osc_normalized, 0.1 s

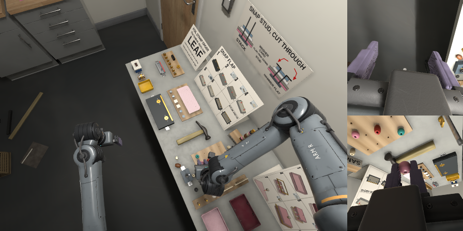R 274 -161 183, 47 -5 -88, 12 99 1, 20. L 420 260 264, 0 0 -100, 0 -100 0, 94. Base. Camera 215 -9 1043, 36 -6 -93, -17 -99 0

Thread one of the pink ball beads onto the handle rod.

[-0.085, 0.081, 0.066, 0.001, 0.000, 0.103, 1.00, 0.000, 0.000, 0.000, 0.000, 0.000, 0.000, -1.00, 0.000, 0.000, 0.000]
